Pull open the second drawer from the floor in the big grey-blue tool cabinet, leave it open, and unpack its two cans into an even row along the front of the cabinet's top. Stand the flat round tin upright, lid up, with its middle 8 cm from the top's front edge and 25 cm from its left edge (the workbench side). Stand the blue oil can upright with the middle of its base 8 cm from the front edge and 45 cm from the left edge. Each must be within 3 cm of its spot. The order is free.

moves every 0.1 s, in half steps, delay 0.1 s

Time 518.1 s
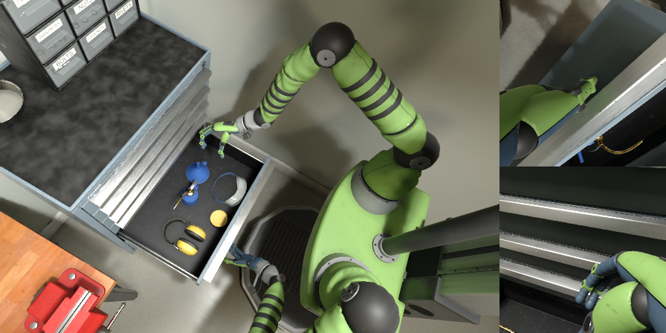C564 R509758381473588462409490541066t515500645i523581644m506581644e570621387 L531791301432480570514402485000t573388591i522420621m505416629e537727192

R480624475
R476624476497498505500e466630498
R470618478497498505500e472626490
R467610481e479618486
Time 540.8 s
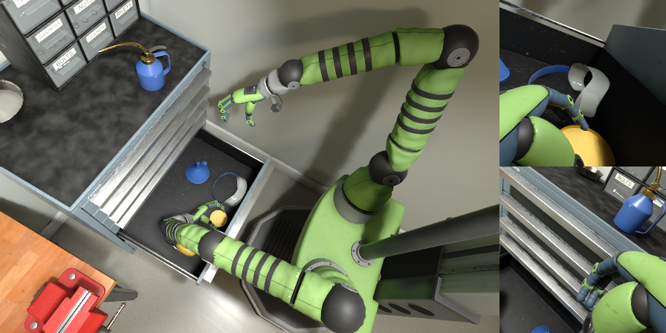C564 R528703385498600491402500518072t515497644i523584644m506584644e639605382 L523841333578560484474507404085t517508646i524409644m507408644e513735286

L502470499e482468497
L502454499
L502444499
L500434500t504467503i497529495m500518497
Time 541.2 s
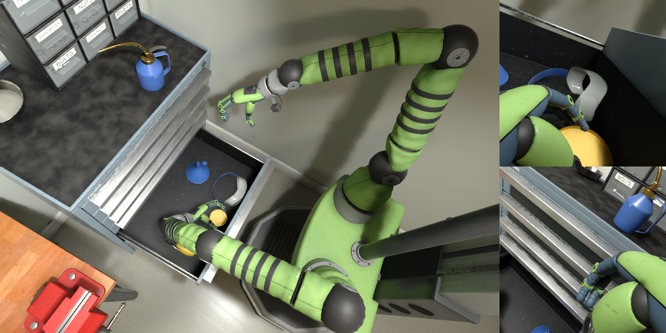C564 R528703385498600491402500518072t515497644i523584643m506584644e640605382 L523838333578560484474507404082t512505647i524410644m506407644e511730286

L500424500
L500416500
L502416499t501476498i499510498m500509499
L502424499t500483498m500506500
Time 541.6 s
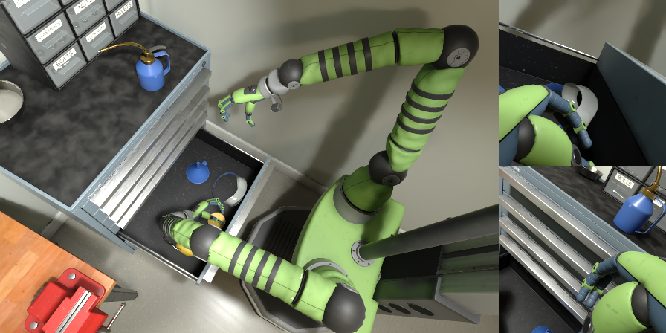C564 R528703385498600491402500518072t515497644i523584644m506584644e640605382 L523825333578560484474507404029t516475650i521438640m506424641e507715287

L500444500t499540493i502493504m500499502e490452495
Lt499541496i502495505m500501503
Lt499525496m500502502
R502498499 L502498499t500499499i500503501m500504501
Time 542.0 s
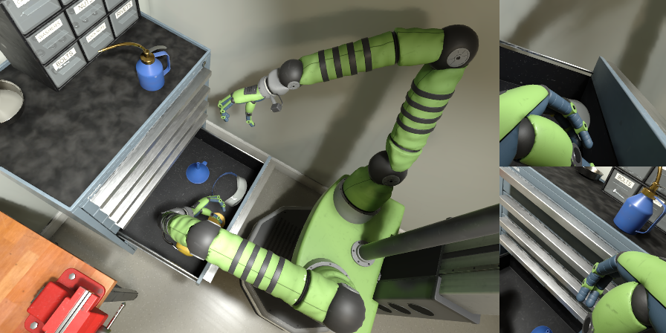C564 R528703385498600491402500518072t515497644i523584644m506584644e640605382 L523814333578560484474507404051t515497646i523435643m506427643e505704286

L502498499t500497500i500505500m500505500
Lt500495501i500506500m500505500
Lt500495501i500506500m500505500
Li500506500m500505500
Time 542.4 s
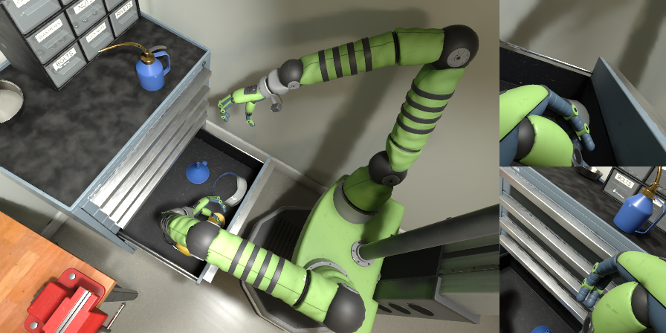C564 R528703385498600491402500518072t515497644i523584643m506584644e640605382 L523814333578560484474507404045t515497645i523441644m506433644e505704286

Lt500496500i500506500m500505500
Lt500496500i500506500m500505500
Lt500496500i500506500m500505500
Lt500495501i500506500m500505500
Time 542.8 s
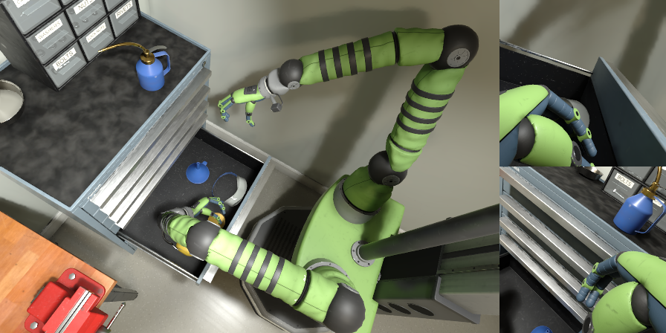C564 R528703385498600491402500518072t515497644i523584643m506584644e640605382 L523814333578560484474507404032t515491646i523448644m506440644e505704286

Lt500495501i500505500m500505500
Lt500495500m500505500
Lm500505500
Lt500496500m500505500
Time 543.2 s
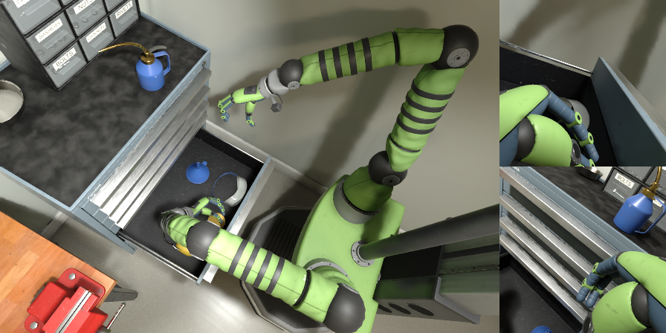C564 R528703385498600491402500518072t515497644i523584643m506584644e640605382 L523814333578560484474507404020t515485647i523455644m506446644e505704286

Lt500495500m500505500
Lt499495500m500505500
Lt499495500m500504500
Lt500495500
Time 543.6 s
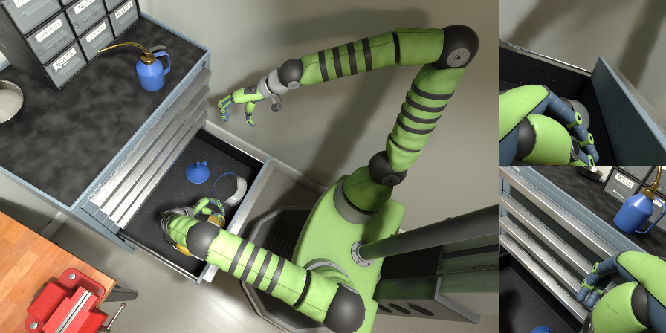C564 R528703385498600491402500518072t515497644i523584643m506584644e640605382 L523814333578560484474507404011t515480647i523455644m506453644e505704286

Lt500495500
Lt500495500
Lt500496500i500492500m500492500
Lt500503500i500486500m500486500
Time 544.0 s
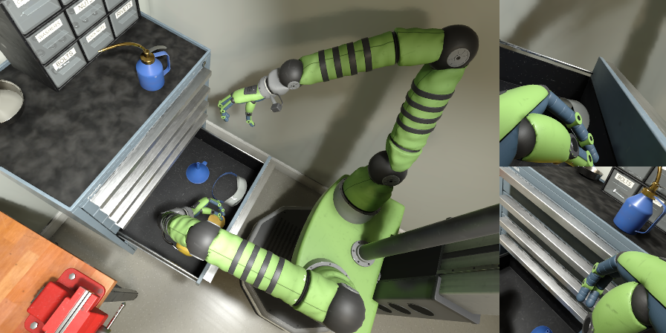C564 R528703385498600491402500518072t515497644i523584643m506584644e640605382 L523814333578560484474507404004t515474647i523455644m506455644e505704286

Lt500510500i500483500m500484500
Lt500515500i500483500m500483500
Lt500517499i500483500m500483500
Lt500517498i500483500m500483500
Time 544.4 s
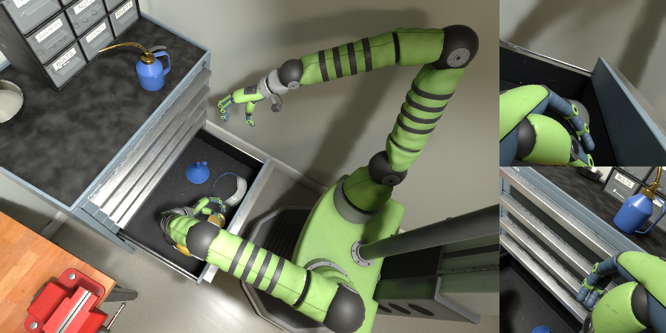C564 R528703385498600491402500518072t515497644i523584643m506584644e640605382 L523814333578560484474507404031t515482647i523436644m506437644e505704286

Lt500517498i500483500m500483500
Lt500517497i500483500m500483500
Lt500516500i500483500m500483500
Lt501510500i500486499m500486499
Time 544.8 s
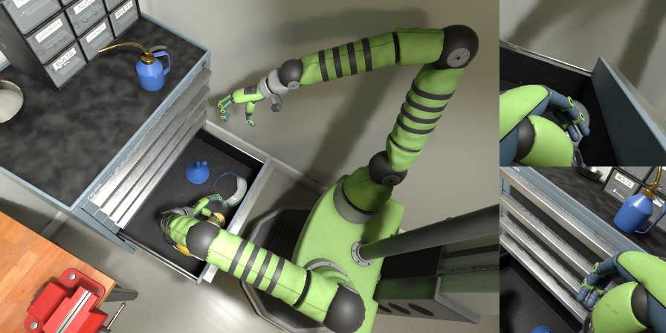C564 R528703385498600491402500518072t515497644i523584643m506584644e640605382 L523814333578560484474507404075t515504644i523413644m506413644e505704286

Lt500510498
Lt500509498m500497500
Lt500506498
Lt500503499
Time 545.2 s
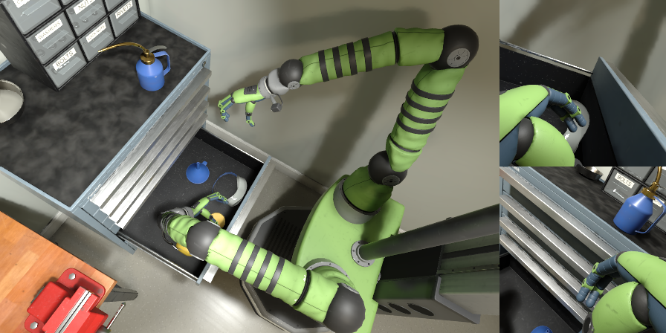C564 R528703385498600491402500518072t515497644i523584644m506584644e640605382 L523814333578560484474507404103t515518644i523400643m506400643e505704286

hold
Lt500499499
hold
L495516497500502500500t500499500
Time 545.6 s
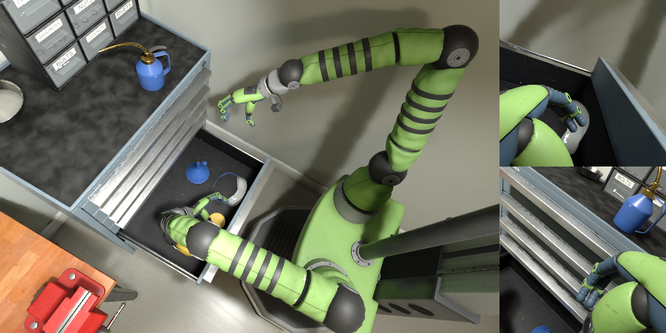C564 R528703385498600491402500518072t515497644i523584643m506584644e640605382 L523814333578560484474507404104t515519643i523399643m506400644e505704286

L487540493500504500500
L482564489
L479574488500504500500
L486574488500504500500
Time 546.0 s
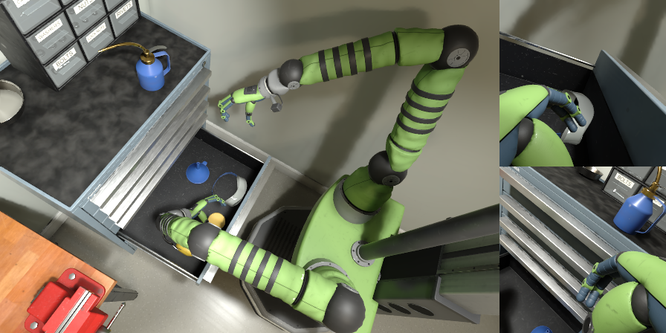C564 R528703385498600491402500518072t515497644i523584643m506584644e640605382 L520822332578560482473507404104t515519643i523399643m506400644e506712286

L493570492
L500558494
L503548495
L503540497
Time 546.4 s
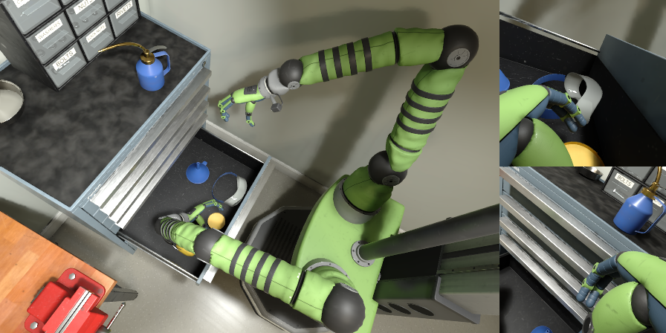C564 R528703385498600491402500518072t515497644i523584643m506584644e640605382 L519834330578559481471507405104t515519643i523399643m506400644e510728286

L503536497
L504530499
L504524499
L502516499
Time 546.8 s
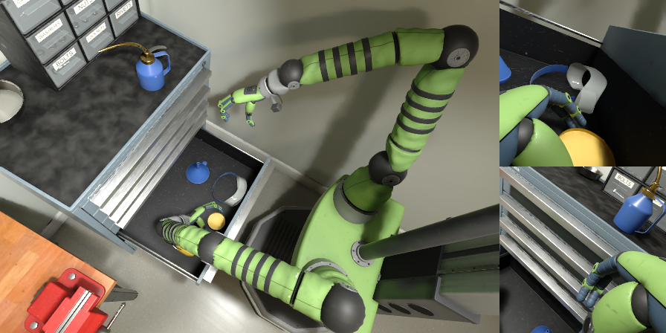C564 R528703385498600491402500518072t515497644i523584644m506584644e640605382 L520841330578560481471507405104t515519643i523399643m506400644e513737285

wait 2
Lt497500500m499499500
L503504497t496500500m498499500
Lt496497500i500503500m498502500
Lt497496502i500506500m499505500
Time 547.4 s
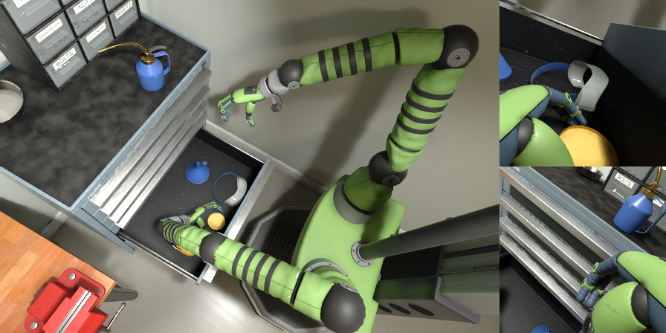C564 R528703385498600491402500518072t515497644i523584643m506584644e640605382 L519842330578560481471507405104t518519643i523400643m507400644e514739285

Lt497495501i500506500
Lt497495501i500506500
Lt497496501i500506500m499505500
Lt497497502i500506500
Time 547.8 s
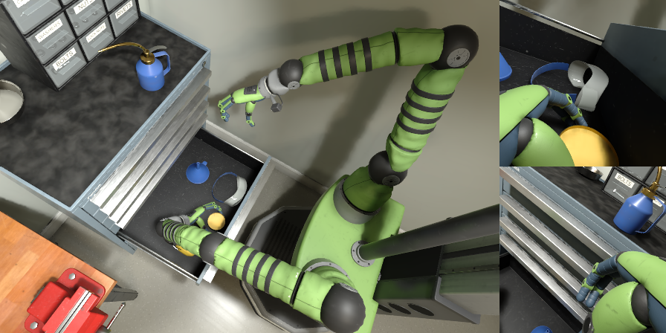C564 R528703385498600491402500518072t515497644i523584643m506584644e640605382 L519842330578560481471507405098t518517643i523407643m508402643e514739285

Li500501500m499505500
Lm499505500
Lt497492498m499505500
Lt497492498m499505500
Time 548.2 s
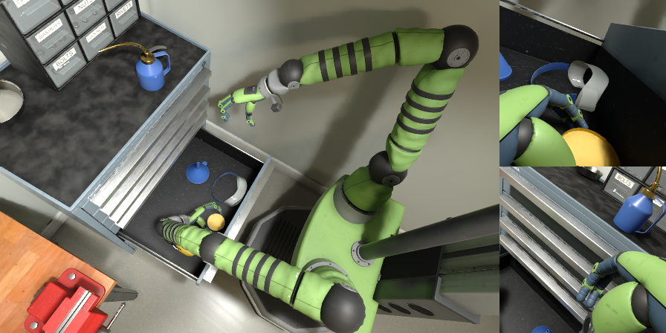C564 R528703385498600491402500518072t515497644i523584644m506584644e640605382 L519842330578560481471507405094t518516645i523410643m508405643e515739285

Lt497495499
Lt499497502m498501500
Lt500486505i499512500m498505500
Lt500475507i499519500m498509500
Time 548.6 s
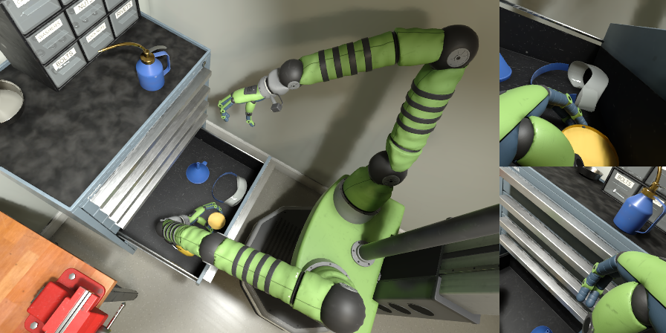C564 R528703385498600491402500518072t515497644i523584643m506584644e640605382 L519842330578560481471508405094t516514643i523406643m508405643e514739285

Lt500469506i498522498m498512499
hold
Lt498474504i498522498m499512499
Li499523498
Lt498475504
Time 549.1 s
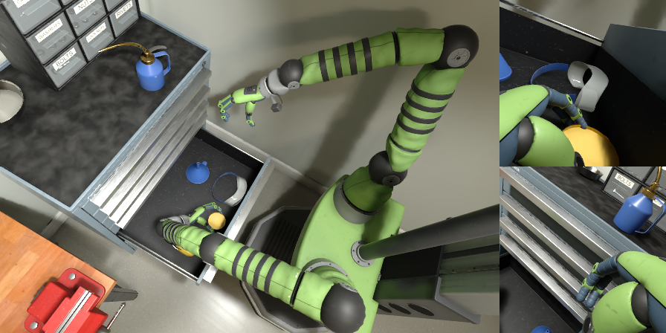C564 R528703385498600491402500518072t515497644i523584643m506584644e640605382 L519842330578560481471507405087t517508645i523407644m507406643e514739285

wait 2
L503488497
L503472497e480460498
L503454497
L500444500
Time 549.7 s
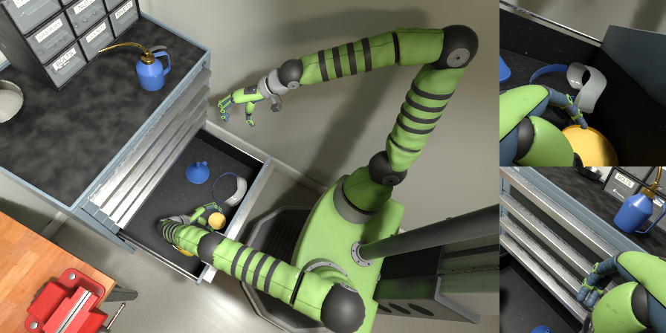C564 R528703385498600491402500518072t515497644i523584643m506584644e640605382 L520839330578560481471507405087t514508645i523407644m507405644e513736285

L500432500
L500424500
L500414500t502476504
L500414500
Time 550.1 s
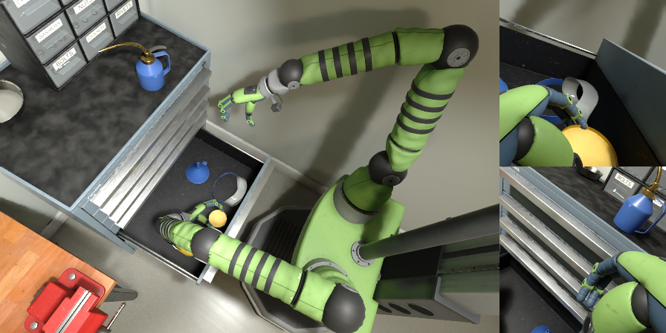C564 R528703385498600491402500518072t515497644i523584643m506584644e640605382 L520827330578560481471507405087t514508645i523407644m507405644e508722286

L500424500
L499440498t503477505e489442493
L502464499
hold
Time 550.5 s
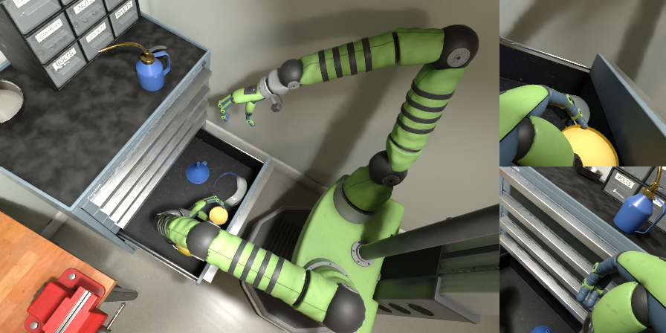C564 R528703385498600491402500518072t515497644i523584644m506584644e640605382 L519815330578560481471507405085t515507646i523407644m507406644e505707286

L502494499
hold
hold
L494478500500492500500
L486456502500482500500
